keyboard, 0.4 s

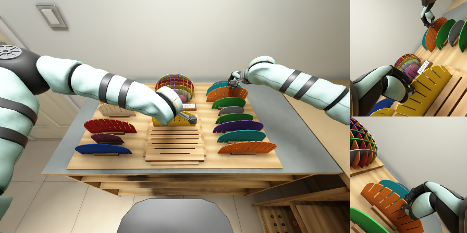R 276 404 505, 0 99 12, 0 -12 99, 0, tips 15 36 102, 19 45 102, 4 45 101. L -3 387 330, -1 99 13, -14 13 -98, 0, tips 15 -37 101, 19 -47 103, 3 -45 101. Base. Head 0 45. Camera 1369, 0 78 62, 100 0 0

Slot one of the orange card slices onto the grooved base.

L> d2 f4 w1
